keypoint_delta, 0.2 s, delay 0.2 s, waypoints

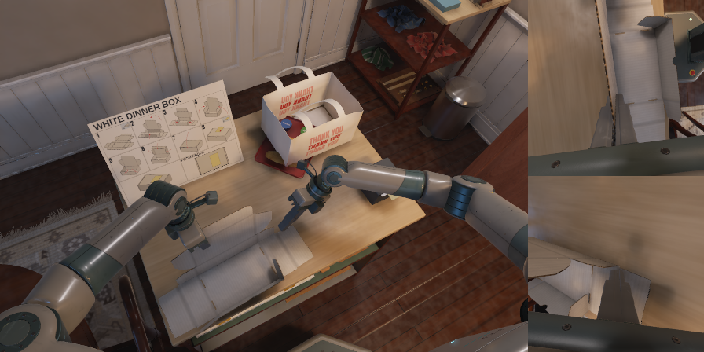R 103 1060 444, -48 83 -29, 71 56 42, 0. L -123 932 338, 20 98 0, 51 -10 -86, 2. Base. Camera 1106, 3 86 51, 100 -4 0

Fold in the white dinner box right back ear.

R453515496510509506518511510 L500504501497500502502500494 B500500500
